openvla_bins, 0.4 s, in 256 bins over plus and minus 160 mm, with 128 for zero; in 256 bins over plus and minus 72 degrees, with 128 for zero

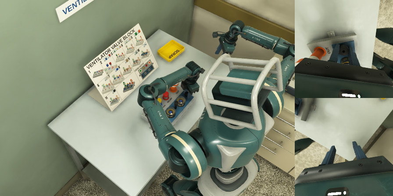R 402 -235 1565, -24 58 78, -10 -82 57, 53. L 220 -23 1527, 0 57 82, 45 73 -51, 27. Base. Camera 1299, -1 -58 -82

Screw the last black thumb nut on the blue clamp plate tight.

128 128 128 128 128 128 124 128 128 128 128 162 176 51 128 128 128
